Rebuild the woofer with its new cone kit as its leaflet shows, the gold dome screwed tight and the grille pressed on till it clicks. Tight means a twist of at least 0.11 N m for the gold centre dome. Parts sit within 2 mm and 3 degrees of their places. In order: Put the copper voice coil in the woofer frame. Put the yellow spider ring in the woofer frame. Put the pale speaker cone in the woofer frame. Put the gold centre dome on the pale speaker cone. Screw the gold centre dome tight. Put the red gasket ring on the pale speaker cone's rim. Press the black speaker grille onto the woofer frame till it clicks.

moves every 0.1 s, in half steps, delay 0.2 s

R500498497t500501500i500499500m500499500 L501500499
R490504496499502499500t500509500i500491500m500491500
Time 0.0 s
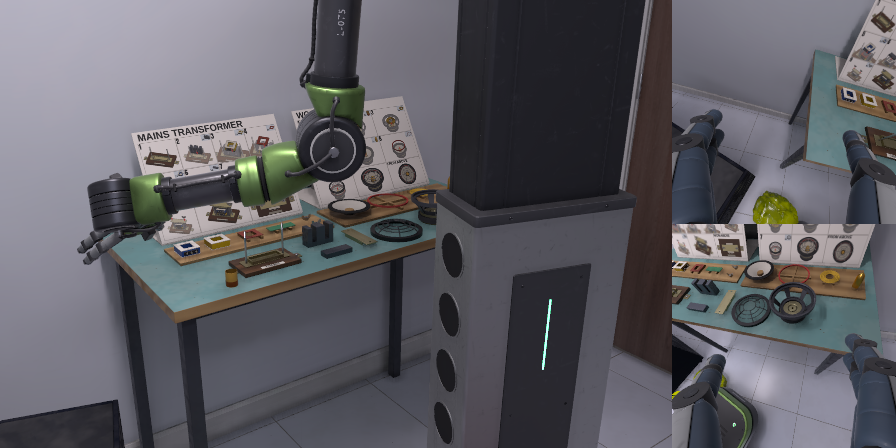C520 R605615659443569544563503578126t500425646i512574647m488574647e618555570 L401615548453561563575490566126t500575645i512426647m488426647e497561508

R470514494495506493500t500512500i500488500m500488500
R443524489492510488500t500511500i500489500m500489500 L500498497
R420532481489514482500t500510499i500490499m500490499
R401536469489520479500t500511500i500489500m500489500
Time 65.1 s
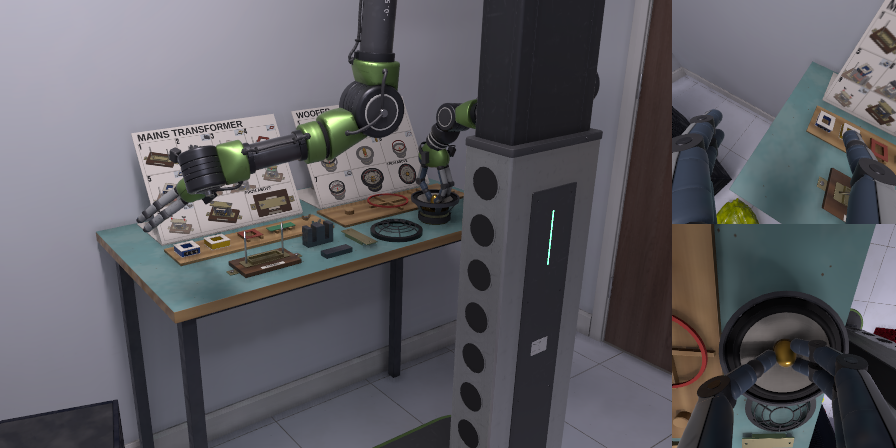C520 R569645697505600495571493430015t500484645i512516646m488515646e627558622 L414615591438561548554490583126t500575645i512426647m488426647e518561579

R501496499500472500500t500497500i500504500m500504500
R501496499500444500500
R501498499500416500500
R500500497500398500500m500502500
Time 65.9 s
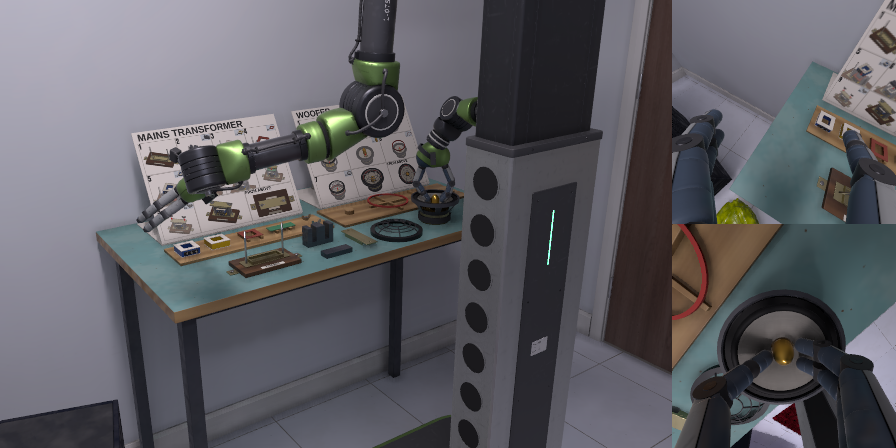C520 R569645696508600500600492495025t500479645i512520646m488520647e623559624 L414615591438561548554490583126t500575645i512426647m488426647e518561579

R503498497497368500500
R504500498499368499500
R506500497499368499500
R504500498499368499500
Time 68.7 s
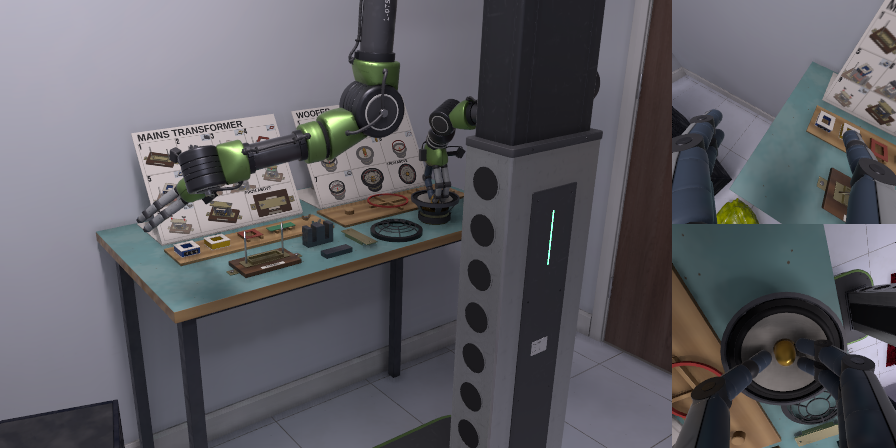C520 R570645697503600494530493405027t500478645i512521646m488521647e628559624 L414615591438561548554490583126t500575645i512426647m488426647e518561579

R501500499500500503500
Rt500505500i500495500m500494500
R501502499t500505500i500495500m500494500
Rt500499500i500495500m500499500
R501502499500506500500t500505498i500496499m500495498
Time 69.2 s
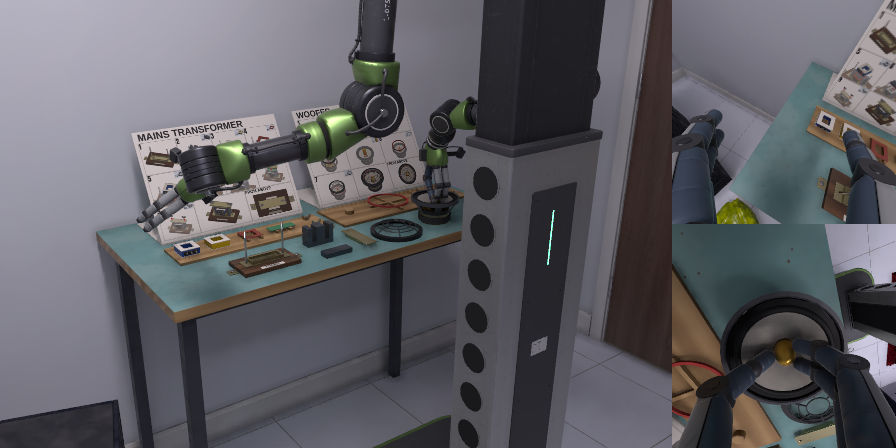C520 R570645697502600494531493405018t500482646i512517647m488517647e629558624 L414615591438561548554490583126t500575645i512426647m488426647e518561579

R503502500500528500500t500517492i500488495m500487494
R503502500500556500500t500527486i500481491m500479490
R503500500497590500500t500529484i500479490m500477489
R504500498497614500500m500478490
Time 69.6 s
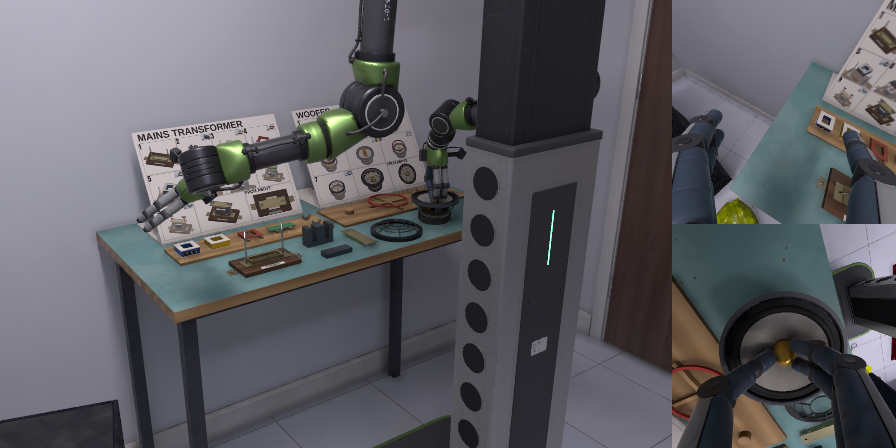C520 R570645697501600493521493402014t500484645i512515646m488514646e628559624 L414615591438561548554490583126t500575645i512426647m488426647e518561579

R504500498500628500500
R503500497501632499500t500527486
R503500497500632497500
R503500497499632499500
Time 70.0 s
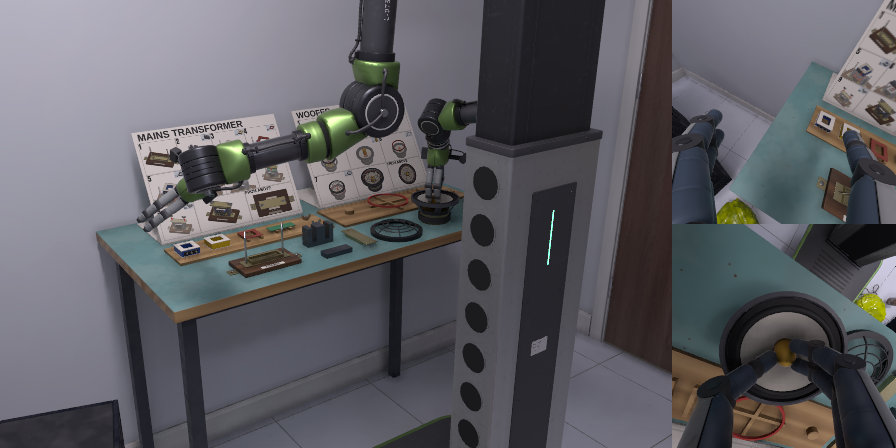C520 R570645697495600493454492412012t500485644i512514646m488514646e625560629 L414614591438561548554490583126t500575645i512426647m488426647e518561579

R501500496499632499500
R501500496499632499500
R501500496497632500500
R501500496497632500500
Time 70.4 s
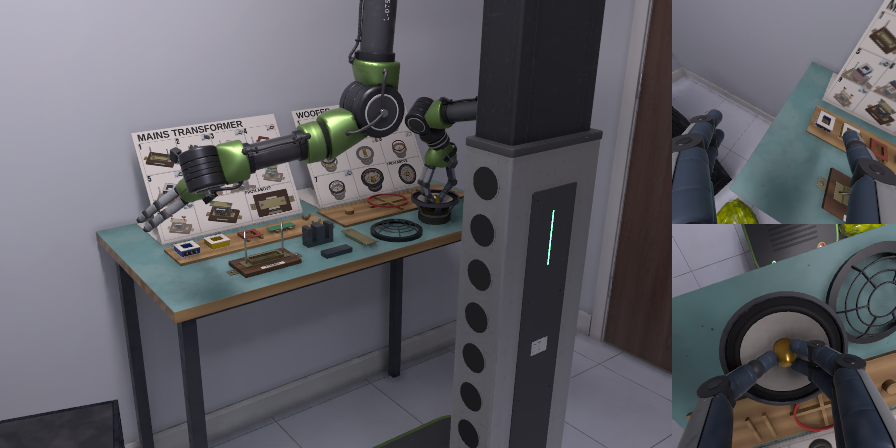C520 R570645696492600499404492474012t500485644i512514646m488514646e618561636 L414615591438561548554490583126t500575645i512426647m488426647e518561579

R498500496497632500500
R498500496497632500500
R497500497497632500500
R497500497496632502500
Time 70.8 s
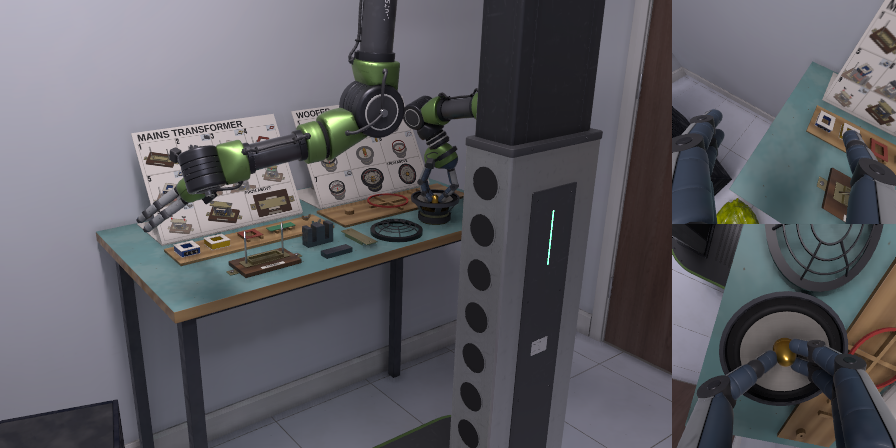C520 R570645696493600505415492553012t500485644i512514646m488514646e613561640 L414615591438561548554490583126t500575645i512426647m488426647e518561579

R497500497496632502500
R499500499497632503500
R497504500499632501500
R497506500499632501500
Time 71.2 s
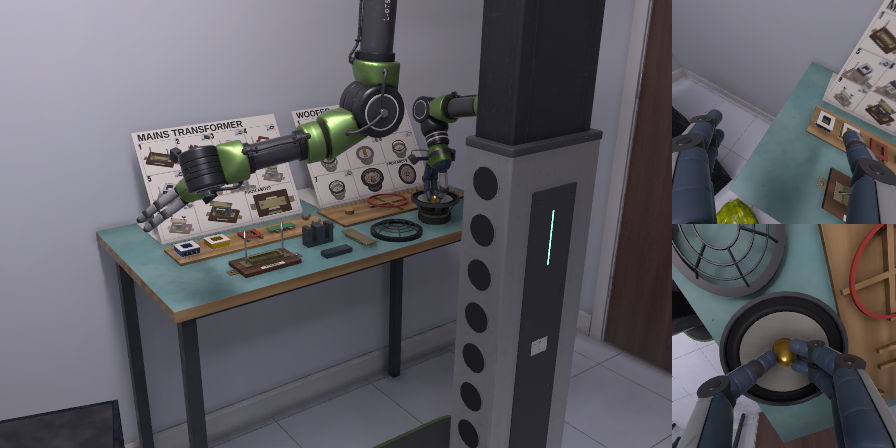C520 R570645696499600507481493598012t500485644i512514646m488514646e613561641 L414615591438561548554490583126t500575645i512426647m488426647e518561579

R497508500499632501500
R499510501499632501500
R499510501499632501500
R500510503499632501500
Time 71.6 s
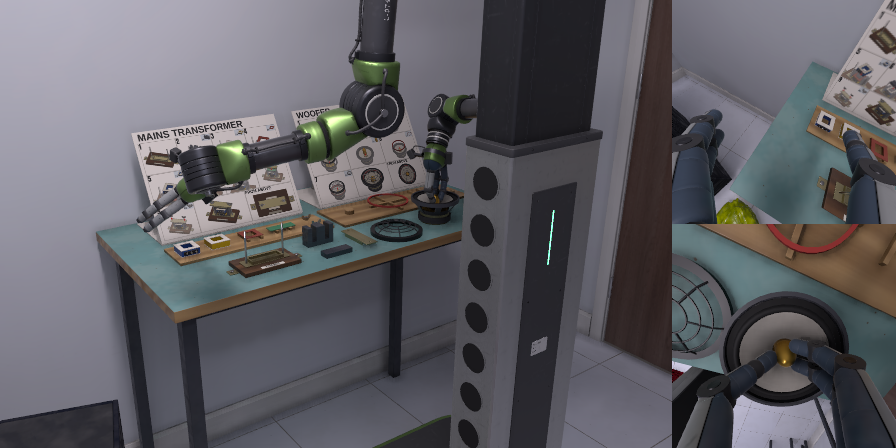C520 R569645696504600506559493580012t500485644i512514646m488514646e616561636 L414614591438561548554490583126t500575645i512426647m488426647e518561579

R500510503501632501500
R501510501501632501500i500478490
R501510501501624501500
R504510501501618501500
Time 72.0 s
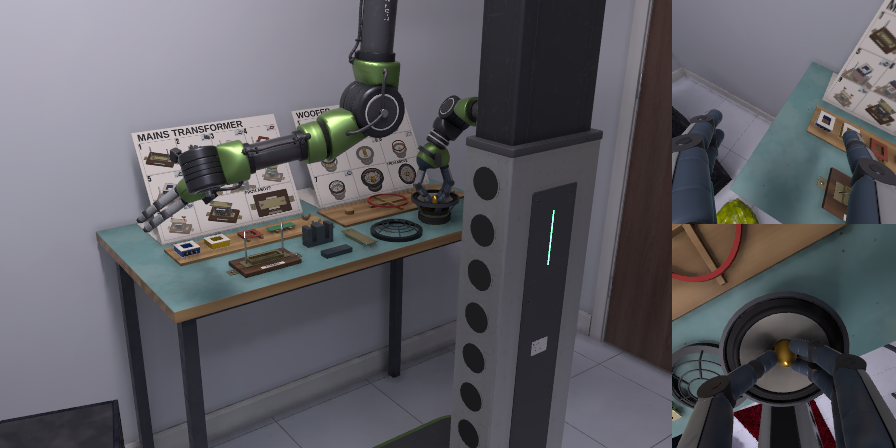C520 R569645696507600500599493511012t500485644i512514646m488514646e620560628 L414615591438561548554490583126t500575645i512426647m488426647e518561579

R504510501501602501500
R503510500501586501500
R503510500501560501500
hold
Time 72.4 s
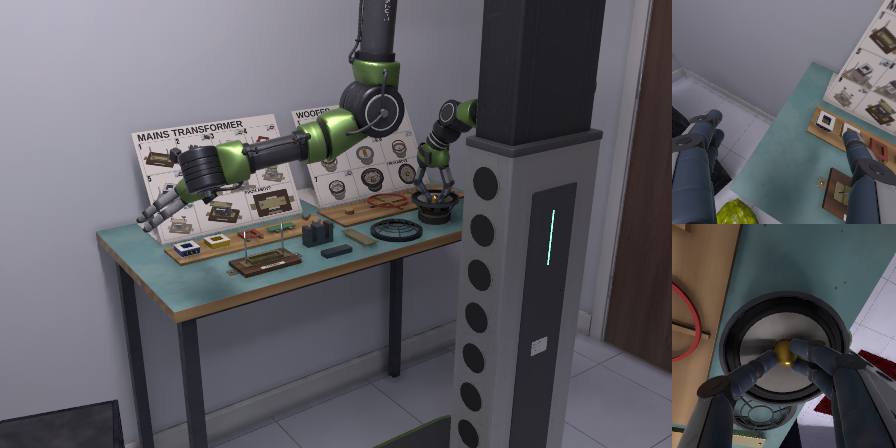C520 R569645697506600495583493445012t500485644i512514645m488514646e625559623 L414615591438561548554490583126t500575645i512426647m488426647e518561579

hold
hold
hold
R504506498t500519492i500485494m500484494
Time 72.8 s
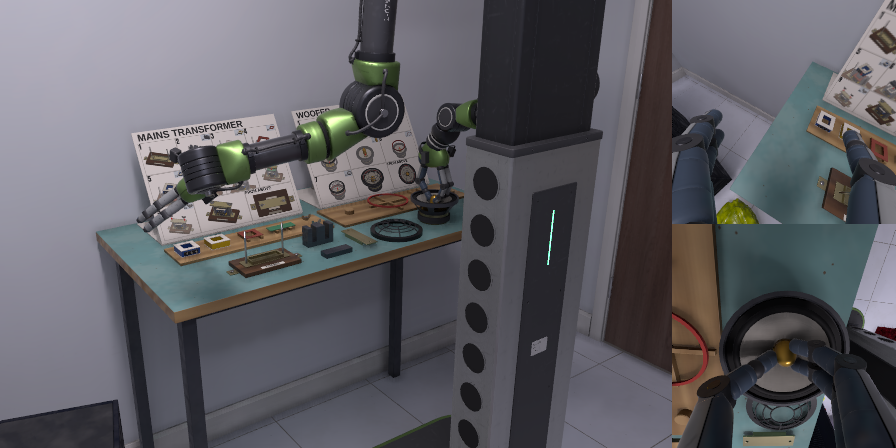C520 R569645697504600495571494430012t500485644i512514645m488514646e627558622 L414615591438561548554490583126t500575645i512426647m488426647e518561579

R504502498t500506498i500495499m500495499
R504500498t500499500i500501500m500501500
R504494498t500498500i500502500m500502500
R504486498t500497500i500503500m500503500
R504474501t500497500i500505500m500505500
R503466500t500487500i500513500m500513500
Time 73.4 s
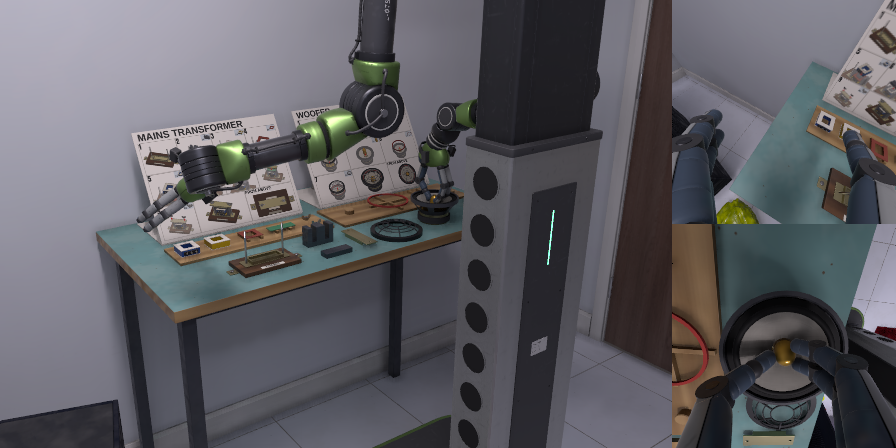C520 R569645696504600495571493429016t500482645i512516646m488515646e627558622 L414615591438561548554490583126t500575645i512426647m488426647e518561579

R503464500t500489501i500512501m500512500
R503470500
R503478500
R503488500i500502500m500502500
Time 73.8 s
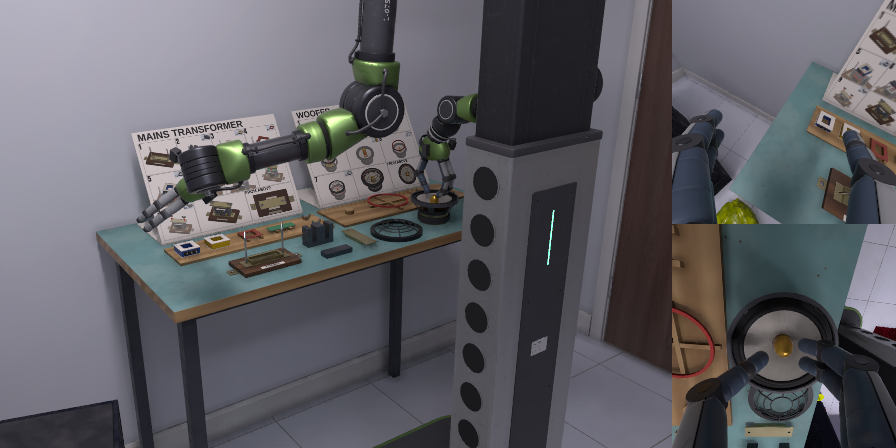C520 R569640696504600495571494429036t500472645i512526646m488525646e628558620 L414614591438561548554490583126t500575645i512426647m488426647e518561579

Rt500499500
hold
hold
hold
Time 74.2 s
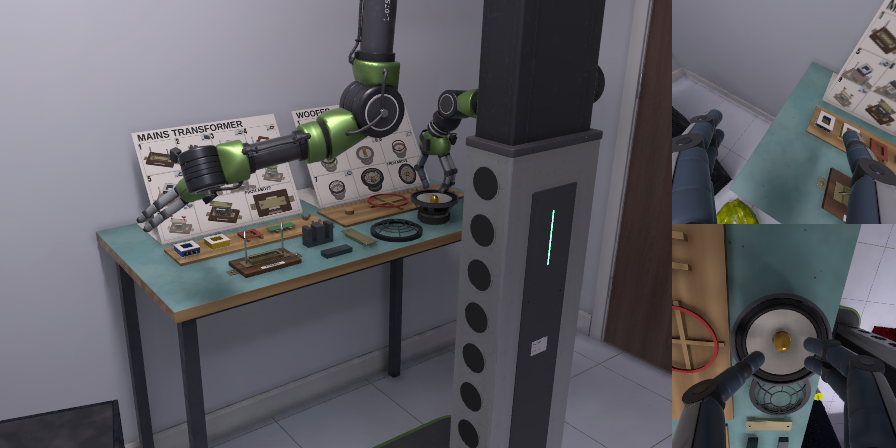C520 R569637697504600495571493430043t500469645i512530647m488530646e629558620 L414615591438561548554490583126t500575645i512426647m488426647e518561579

R497496503503494500500t500491500i500508500m500508500
R495492506506484500500t500483500i500517500m500517500
R488492510508472500500t500476500i500524500m500524500
R484494515511464499500t500477500i500524500m500524500
R482496519514460499500
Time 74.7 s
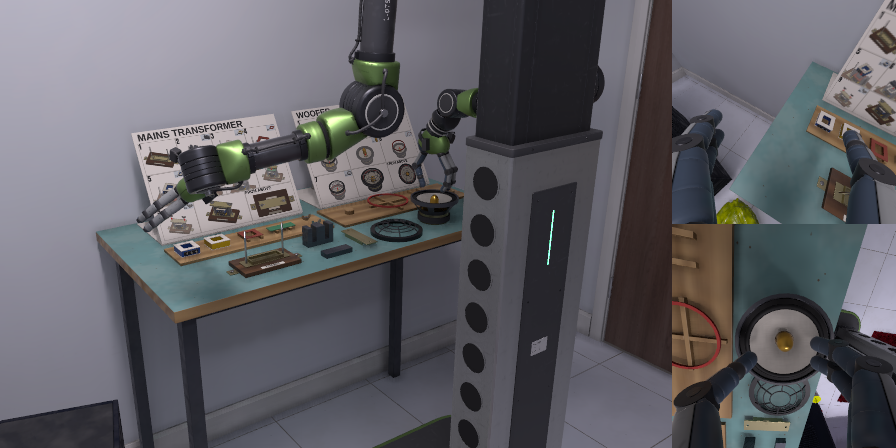C520 R569636697505600497575495434065t500458646i512540647m488540647e629558620 L414614591438561548554490583126t500575645i512426647m488426647e518561579

R482496519516458501500
R482498519516458501500
R480498519516458501500
R480498519514458499500
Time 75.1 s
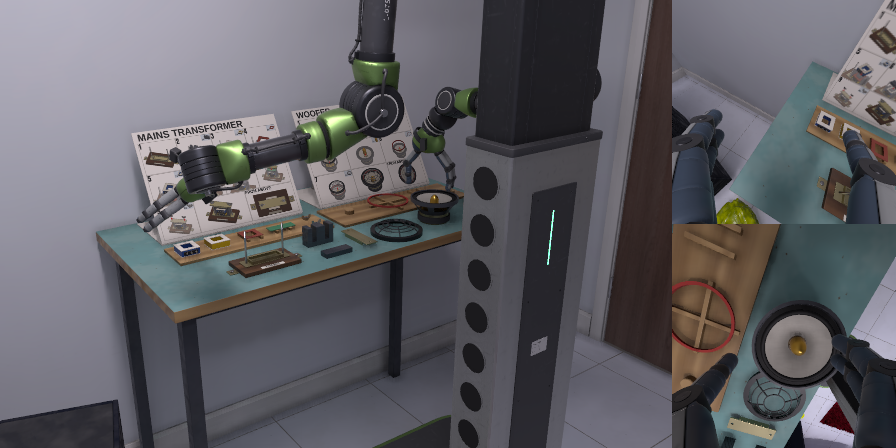C520 R565635701505600507589499454104t500439646i512560647m488560647e628558621 L414615591438561548554490583126t500575645i512426647m488426647e518561579

R480500519514458499500
R481500521514458499500
R481500521516458501500
R481500521516458501500
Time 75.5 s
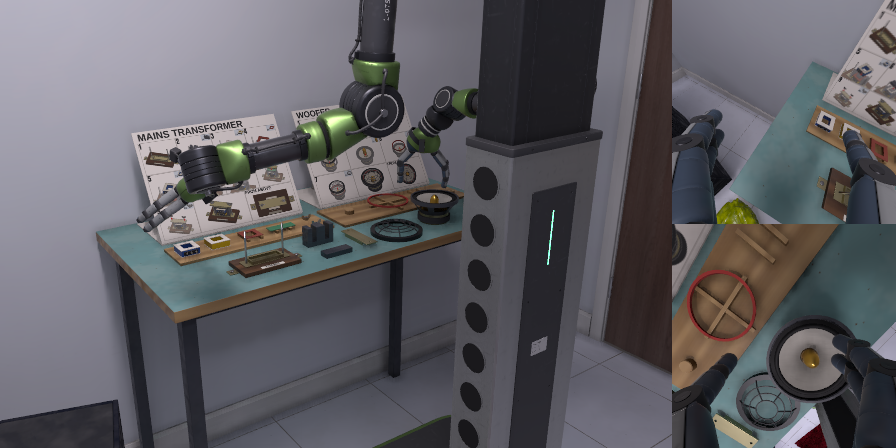C520 R561635705502598517598501479104t500439646i512560647m488560647e626559623 L414615591438561548554490583126t500575645i512426647m488426647e518561579

R481502521514458499500
R481502521514458499500
R481502521514458499500
R481502521514458499500
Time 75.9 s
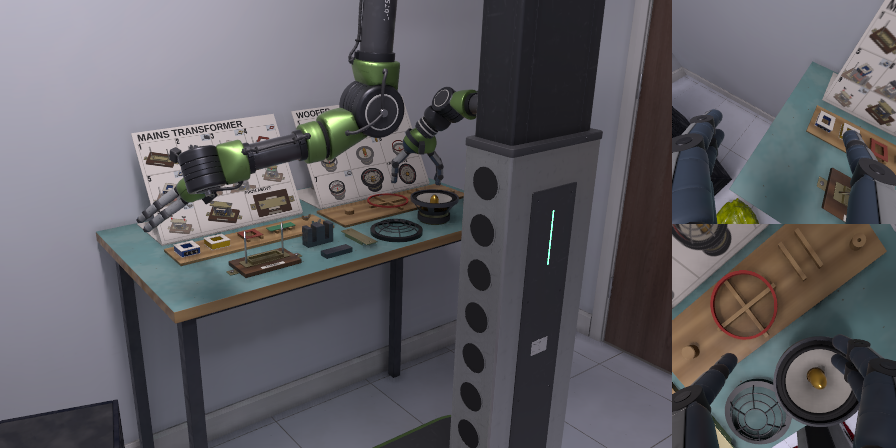C520 R557636709497596527600502506104t500439646i512560647m488560647e624559626 L414615591438561548554490583126t500575645i512426647m488426647e518561579

R482502519514458499500
R482500519514458499500
R482500519516458501500
R481502521514458499500
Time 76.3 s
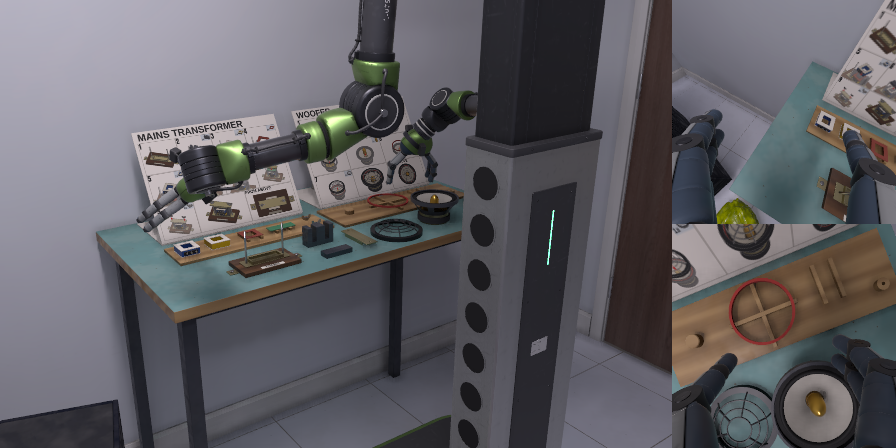C520 R553636713490594533595499532104t500439646i512560647m488560647e621560629 L414615591438561548554490583126t500575645i512426647m488426647e518561579

R481502521514458499500
R481502521514458499500
R481502521514458499500
R482502519514458499500
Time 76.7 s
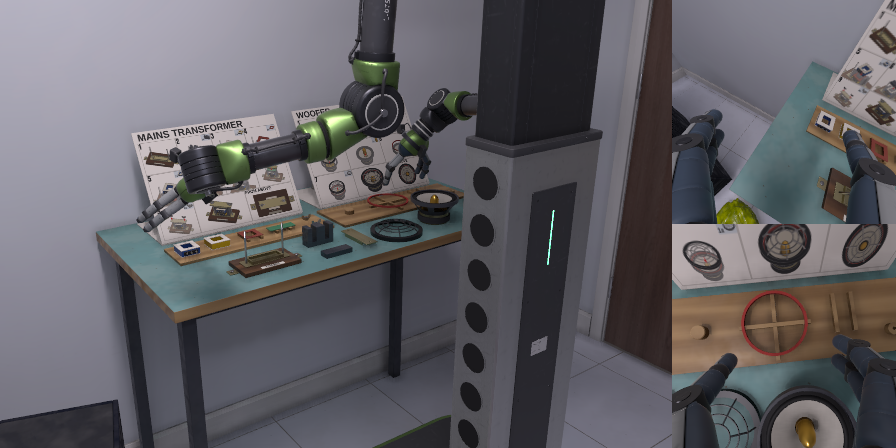C520 R550636717481590538583494555104t500439646i512560647m488560647e618561634 L414615591438561548554490583126t500575645i512426647m488426647e518561579

R484502521514460499500
R487502518513464501500
R488502516510470501500
R493504507506482500500
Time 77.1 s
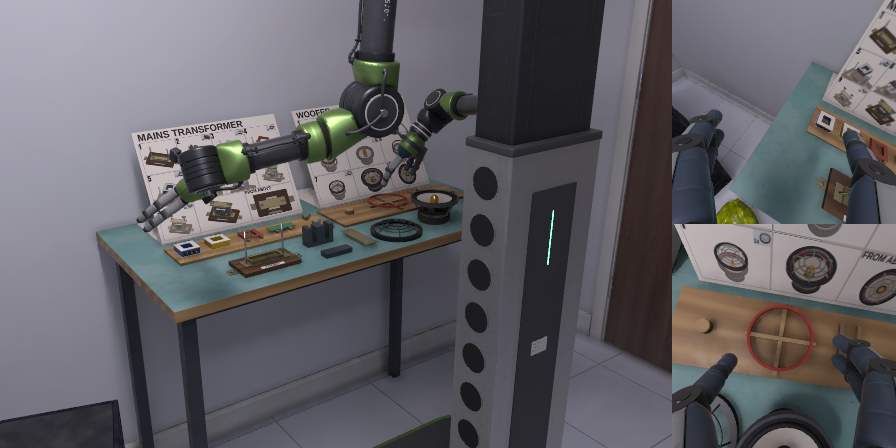C520 R546637721471587540566488574104t500439646i512560647m488560647e615561639 L414615591438561548554490583126t500575645i512426647m488426647e518561579

R497506503
R501508499
hold
R503502500
